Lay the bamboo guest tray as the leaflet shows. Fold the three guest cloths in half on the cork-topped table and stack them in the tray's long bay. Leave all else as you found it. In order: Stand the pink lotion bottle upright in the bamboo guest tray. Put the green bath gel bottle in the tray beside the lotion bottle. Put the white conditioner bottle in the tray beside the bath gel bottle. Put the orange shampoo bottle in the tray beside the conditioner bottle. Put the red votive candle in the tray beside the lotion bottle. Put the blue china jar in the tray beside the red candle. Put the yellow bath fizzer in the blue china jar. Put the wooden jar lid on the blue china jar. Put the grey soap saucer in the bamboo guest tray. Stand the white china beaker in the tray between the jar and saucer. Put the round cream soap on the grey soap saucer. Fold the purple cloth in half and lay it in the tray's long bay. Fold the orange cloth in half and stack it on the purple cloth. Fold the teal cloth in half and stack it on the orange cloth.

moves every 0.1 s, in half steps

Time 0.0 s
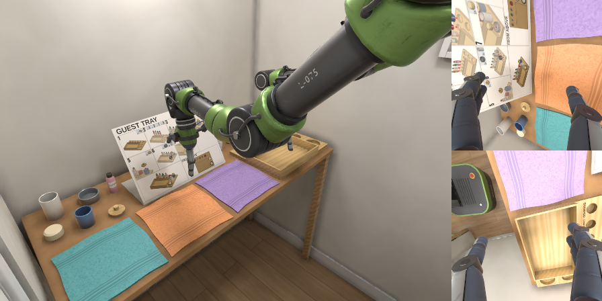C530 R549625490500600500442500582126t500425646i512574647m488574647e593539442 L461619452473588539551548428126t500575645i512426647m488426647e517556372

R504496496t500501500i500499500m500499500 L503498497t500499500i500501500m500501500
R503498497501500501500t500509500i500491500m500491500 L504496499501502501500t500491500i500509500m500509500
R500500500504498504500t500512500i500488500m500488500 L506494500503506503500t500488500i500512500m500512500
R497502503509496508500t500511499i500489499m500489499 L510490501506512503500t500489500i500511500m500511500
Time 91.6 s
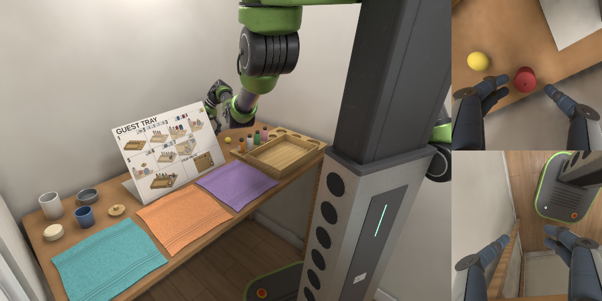C530 R637672492500600500426500432055t500463646i512536647m488536647e644594399 L477655568500600500401500484057t500537645i512463646m488463646e512596487

L498526499
L498522499
L501516498
L501510498
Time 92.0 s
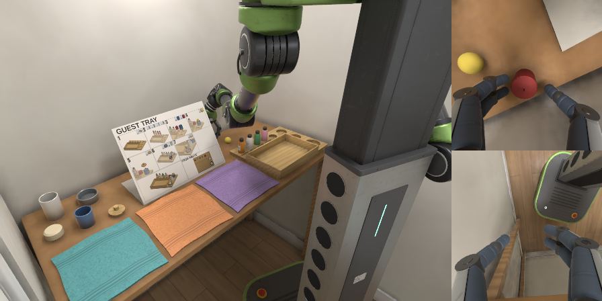C530 R637672492500600500426500432055t500463646i512536647m488536647e644594399 L476659568500600500401500484057t500537645i512463646m488463646e512596487

hold
hold
hold
Lt500496500i500504500m500504500
Lt500495500i500505500m500505500
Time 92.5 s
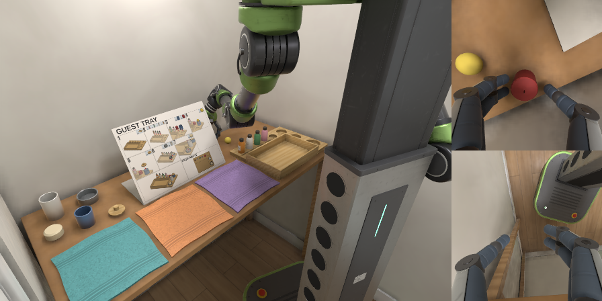C530 R637672492500600500426500432055t500463646i512536647m488536647e644594399 L477660568500600500401500484054t500536645i512465646m488465646e512596487

Lm500505500
Lt500495500i500505500m500505500
Lt500496500i500504500m500505500
Lt500496500i500505500m500505500
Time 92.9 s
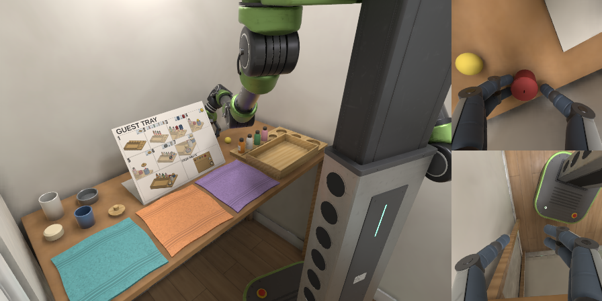C530 R637672492500600500426500432055t500463646i512536647m488536647e644594399 L477660568500600500401500484043t500530645i512470646m488471647e512596487

Lt500496500i500504500m500505500
Lt500496500i500504500m500505500
Lt500496500i500504500m500505500
Lt500501500i500501500m500499500
Lt500497499i500502499m500503499
Lt500492498i500505499m500506498
Lt500488497i500507498m500509498
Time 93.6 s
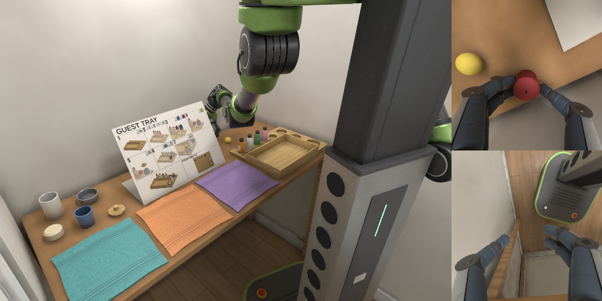C530 R637672492500600500426500432055t500463646i512536647m488536647e644594399 L477660568500600500401500484036t500527645i512474646m488475646e512596487

Li500507498m500508498
Li500508498m500509498
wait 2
L501488498
L501476498
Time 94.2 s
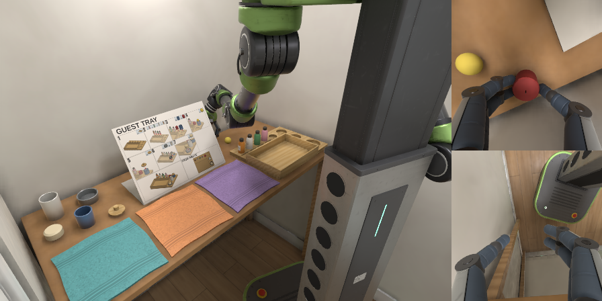C530 R637672492500600500426500432055t500463646i512536647m488536647e644594399 L477659568500600500401500484034t500526645i512474646m488475646e512596487

L501464498
L501456498
L503446499
L504440500
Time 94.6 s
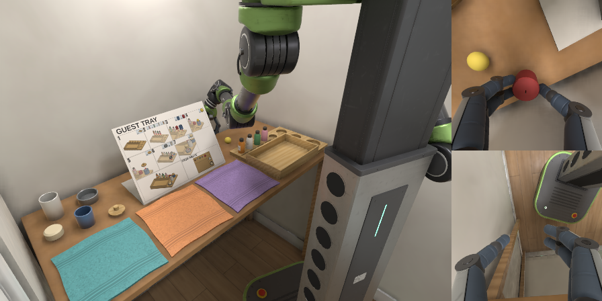C530 R637672492500600500426500432055t500463646i512536647m488536647e644594399 L477653568500600500401500484034t500526645i512474646m488475646e512596486

L514436504500504500500
L527436510500508500500
L551450517500516500500
L570466524500522500500
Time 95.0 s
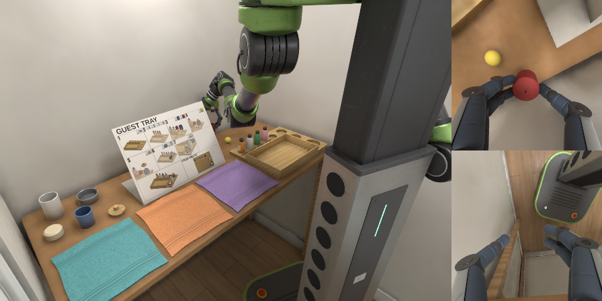C530 R637672492500600500426500433055t500463646i512536647m488536647e644594399 L481643570500600500401500488034t500526645i512474646m488475646e514596487

L587482527500528500500
L592488530500530500500
L593492531500530500500
L593492531500530500500
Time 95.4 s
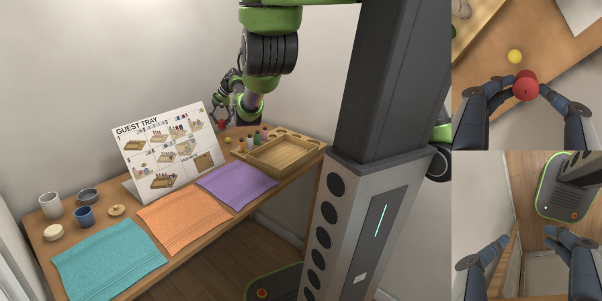C530 R637672492500600500426500432055t500463646i512536647m488536647e644594399 L495641575500600500400500504034t500526645i512474646m488475646e520595489

L593492531500530500500
L594492530501530498500
L594492530501530498500
L593492531501530498500
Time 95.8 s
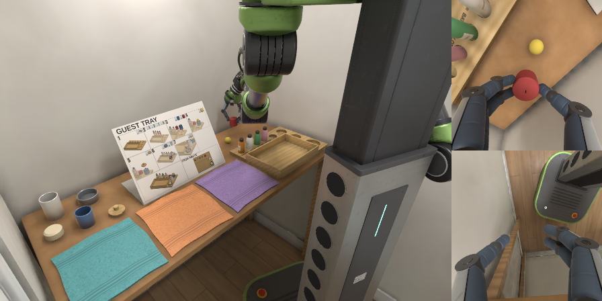C530 R637672492500600500426500432055t500463646i512536647m488536647e644594399 L510640580500600500402500521034t500526645i512474646m488475646e527594491

L593492531500528500500
L593492531500530500500
L595494528500530500500
L596494524503530499500
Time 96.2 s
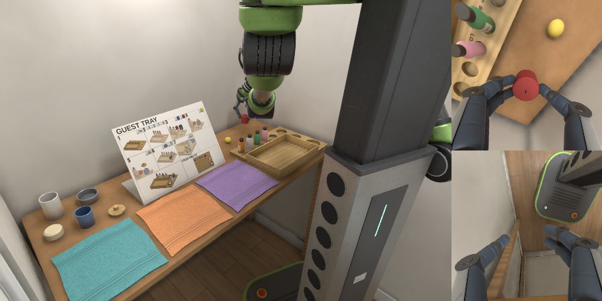C530 R637672492500600500426500432055t500463646i512536647m488536647e644594399 L526639586500600500407500537034t500526645i512474646m488475646e533590494

L596500512501530498500
L596502500501532498500
L594508485500532500500
L589514470500532500500
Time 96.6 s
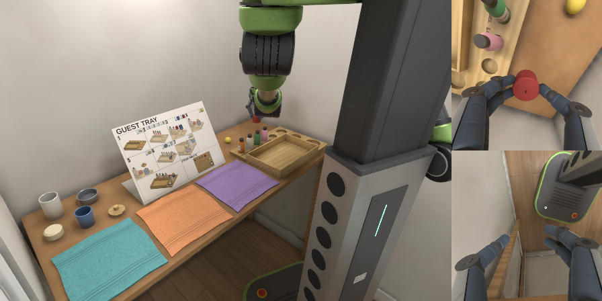C530 R637672492500600500426500432055t500463646i512536647m488536647e644594399 L541640587500600500415500553034t500526645i512474646m488475646e540589493

L580518458500530500500
L571522450501526498500
L564522450501524498500
L554522454500520500500
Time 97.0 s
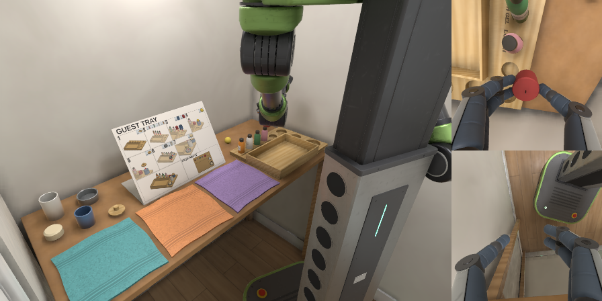C530 R637672492500600500426500432055t500463646i512536647m488536647e644594399 L554643580500600500425500566034t500526645i512474646m488475646e544596486

L545526462500516500500
L533532469500512500500
L520536479500508500500
L510536487
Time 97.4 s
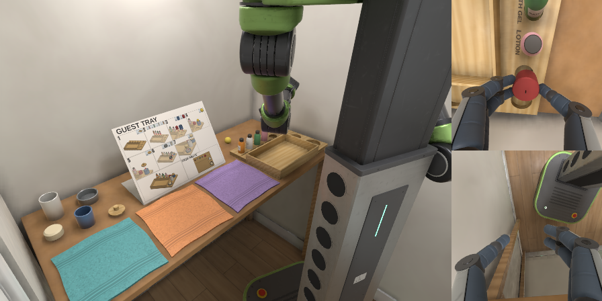C530 R637672492500600500426500432055t500463646i512536647m488536647e644594399 L560648575500600500430500571034t500526645i512474646m488475646e545600481

L504530493
L500524496
hold
L499506497
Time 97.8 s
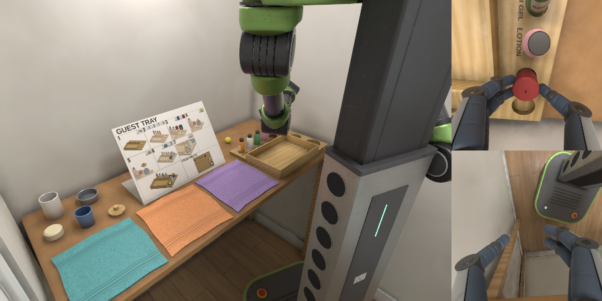C530 R637672492500600500426500432055t500463646i512536647m488536647e644594399 L561653575500600500431500572034t500526645i512474646m488475646e546600480

hold
hold
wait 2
L499502497
L499504497
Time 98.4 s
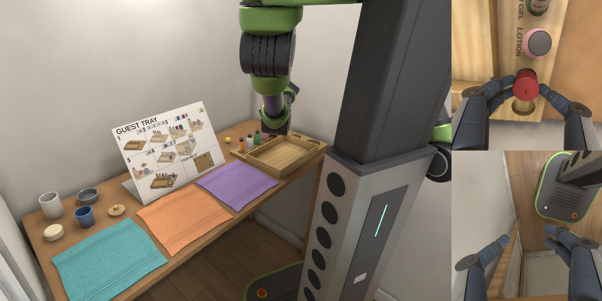C530 R637672492500600500426500432055t500463646i512536647m488536647e644594399 L561653575500600500430500572034t500526645i512474646m488475646e546600480

L499508497
L498508499
L498508499
L498508499
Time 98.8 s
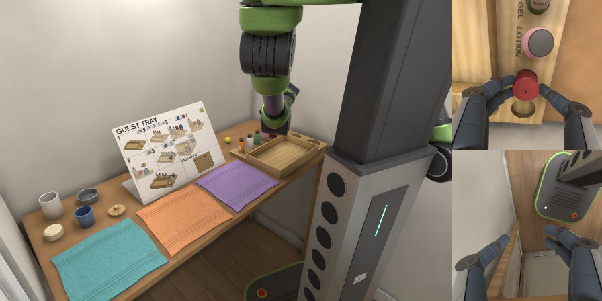C530 R637672492500600500426500432055t500463646i512536647m488536647e644594399 L561655575500600500430500572034t500526645i512474646m488475646e546600480

L499508497
L499510497
L499510497
L499510497
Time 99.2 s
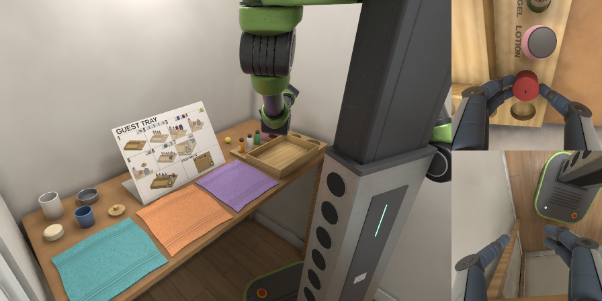C530 R637672492500600500426500432055t500463646i512536647m488536647e644594399 L561657575500600500430500572034t500526645i512474646m488475646e546600480

L499508497
L499508497
L499508497
L499508497
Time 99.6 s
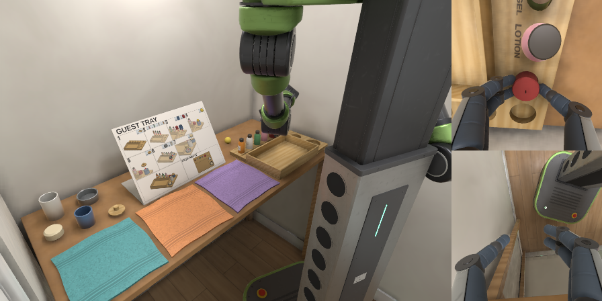C530 R637672492500600500426500432055t500463646i512536647m488536647e644594399 L561658575500600500430500572034t500526645i512474646m488475646e546600480

L499506497
L499498497
hold
hold
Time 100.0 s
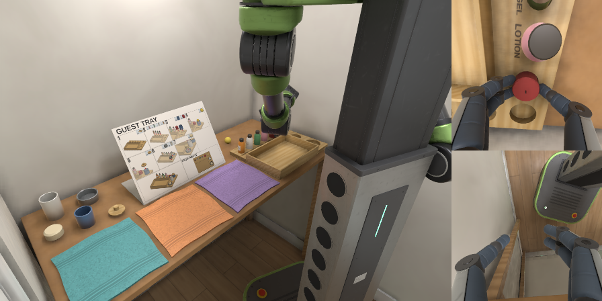C530 R637672492500600500426500432055t500463646i512536647m488536647e644594399 L561658575500600500430500572034t500526645i512474646m488475646e546600480

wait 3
Lt500492498i500507499m500507499
Lt500497500i500503500m500503500
Lt500501500i500499500m500499500
Lt500502500i500498500m500498500
Lt500503500i500497500m500497500
Lt500504500i500496500m500496500
Lt500506500i500494500m500493500
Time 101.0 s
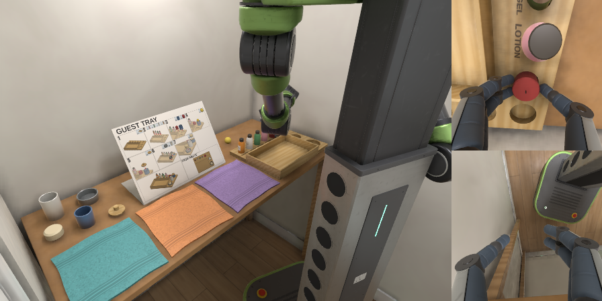C530 R637672492500600500426500432055t500463646i512536647m488536647e644594399 L561658575500600500430500572041t500530645i512471646m488472647e546600480

Lt500506500
hold
hold
hold
hold
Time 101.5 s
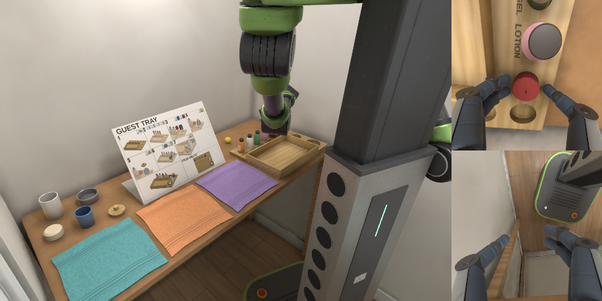C530 R637672492500600500426500432055t500463646i512536647m488536647e644594399 L561658575500600500430500572052t500535645i512466646m488466647e546600480

L499488497t500507500i500492500m500492500
L499474497t500511500i500488500m500488500
L499460497t500510500
L499450497
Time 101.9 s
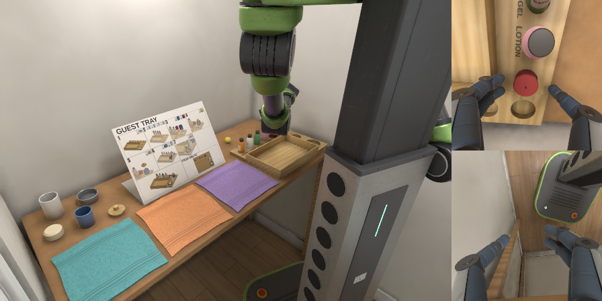C530 R637672492500600500426500432055t500463646i512536647m488536647e644594399 L561654575500600500430500572072t500545645i512456646m488456647e546601480

L499438497
L499428497
L496418495
L491412488
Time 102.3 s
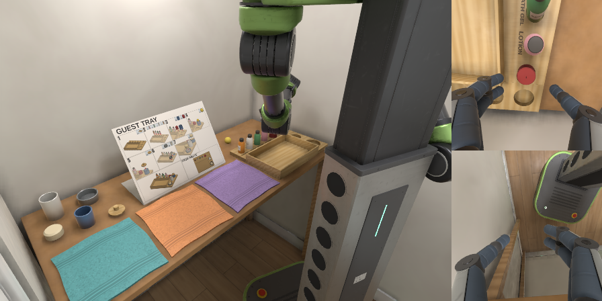C530 R637672492500600500426500432055t500463646i512536647m488536647e644594399 L561643574500600500430500572075t500546645i512455646m488455647e546600481

L472416469
L453428447
L431452425500498500500
L419470410
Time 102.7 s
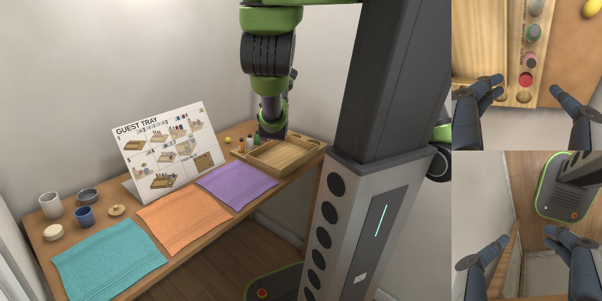C530 R637672492500600500426500432055t500463646i512536647m488536647e644594399 L553632566500600501430500572075t500546645i512455646m488455647e543604477

L412486402
L412490399500498500500
L410494398497496501500
L409494400
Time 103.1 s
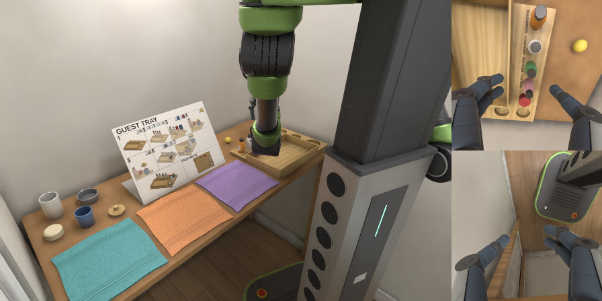C530 R637672492500600500426500433055t500463646i512536647m488536647e644594399 L539631550500600501429500571075t500546645i512455646m488455647e535613464

L408494401497494501500
L405496402500492500500
L405496402500490500500
L405498402500490500500
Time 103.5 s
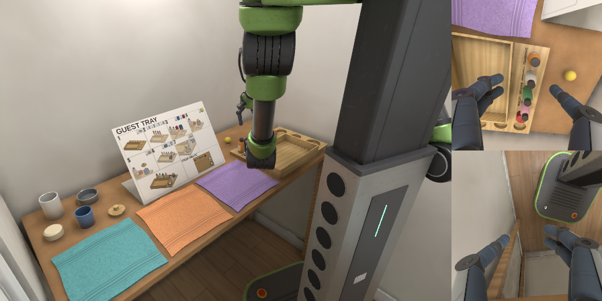C530 R637672492500600500426500432055t500463646i512536647m488536647e644594399 L523630534501600501426500568075t500546645i512455646m488455647e529619451

L404498404499488502500
L403498405499486502500
L404500408499484502500
L403502410499482502500
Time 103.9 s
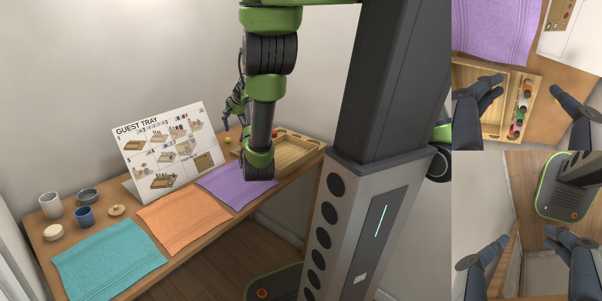C530 R637672492500600500426500432055t500463646i512536647m488536647e644594399 L507630519500600501421500561075t500546645i512455646m488455647e525622438

L401502409499480502500
L401502409500480500500
L401502409500480500500
L401502409499480502500
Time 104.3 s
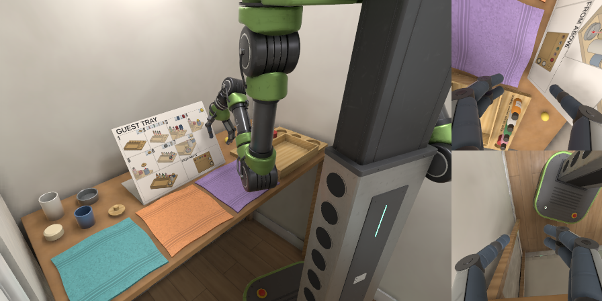C530 R637672492500600500426500432055t500463646i512536647m488536647e644594399 L491630504501600501415500552075t500546645i512455646m488455647e525623427

L403502410499480502500
L403502410499480502500
L403500410499478502500
L400502411499478502500
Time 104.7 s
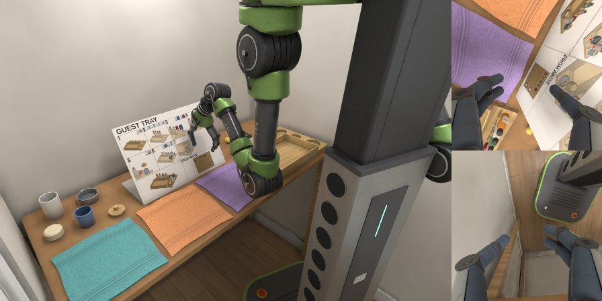C530 R637672492500600500426500432055t500463646i512536647m488536647e644594399 L477631492501600501410500543075t500546645i512455646m488455647e527623421

L400500411499476502500
L400502411499474502500
L400500411499472502500
L399500412499470502500
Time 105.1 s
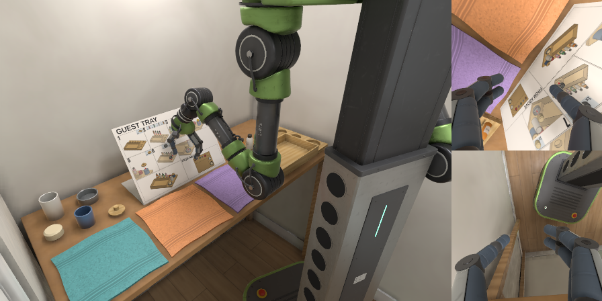C530 R637672492500600500426500432055t500463646i512536647m488536647e644594399 L458631475500600501404500528075t500546645i512455646m488455647e528623421

L399500412499468502500
L399500412497466501500
L399500412497466501500
L399500412497466501500
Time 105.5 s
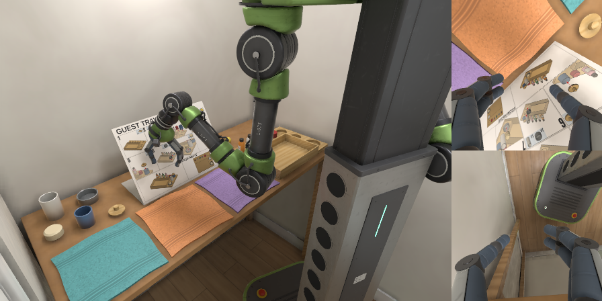C530 R637672492500600500426500432055t500463646i512536647m488536647e644594399 L442631461501600500400501510075t500546645i512455646m488455647e523623424

L398500414499464502500
L397500416499464502500
L396500417499464502500
L394500421499466502500
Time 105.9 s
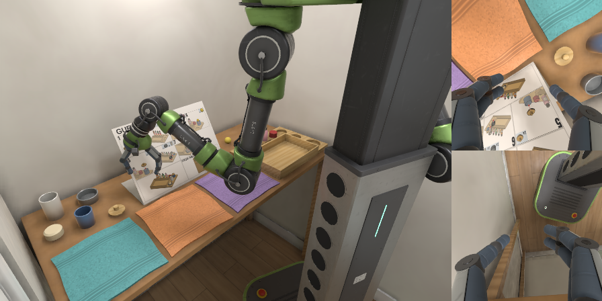C530 R637672492500600500426500432055t500463646i512536647m488536647e644594399 L424631447501600500401501489075t500546645i512455646m488455647e513622427

L392502424499466502500
L389502429499468502500
L388504434499468502500
L387504440499470502500
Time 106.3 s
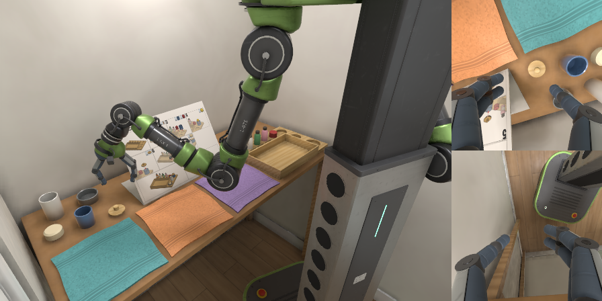C530 R637672492500600500426500432055t500463646i512536647m488536647e644594399 L406632435501600500404501471075t500546645i512455646m488455647e499619428

L391506445499472502500
L397506451499474502500
L407512457499476502500
L417518463499480502500
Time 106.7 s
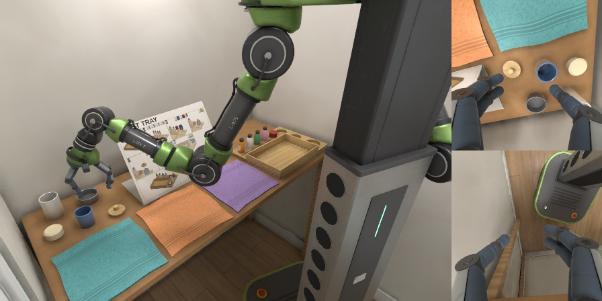C530 R637672492500600500426500432055t500463646i512536647m488536647e644594399 L389634427501600500410501457075t500546645i512455646m488455647e485613427

L435530472499484502500
L451540480
L469546486499494502500
L482544491
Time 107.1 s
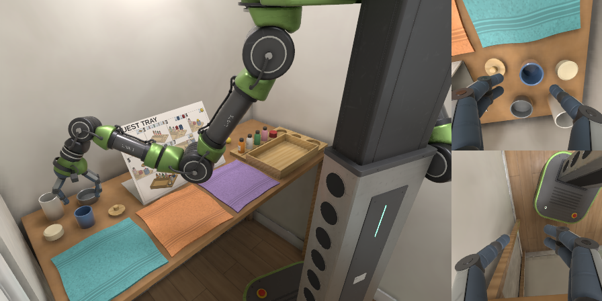C530 R637672492500600500426500432055t500463646i512536647m488536647e644594399 L381641424501600500412501452075t500546645i512455646m488455647e478610426

L489538495
L494530499
hold
L500508500
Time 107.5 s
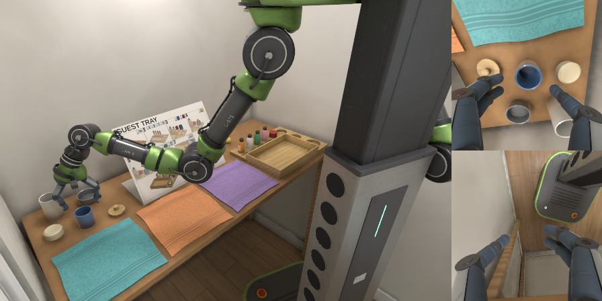C530 R637672492500600500426500433055t500463646i512536647m488536647e644594399 L379646423500600500412500452075t500546645i512455646m488455647e478610426

hold
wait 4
L503498502
hold
hold
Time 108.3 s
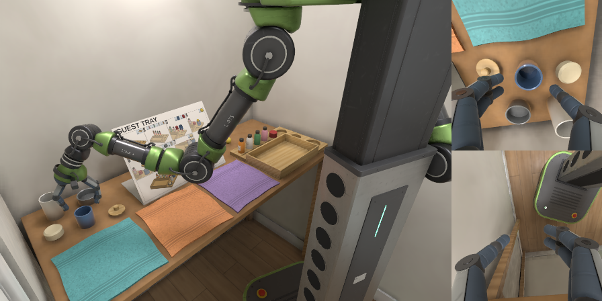C530 R637672492500600500426500432055t500463646i512536647m488536647e644594399 L379646424500600500412500452075t500546645i512455646m488455647e478610426

hold
L501504498
L499510497
L499518494
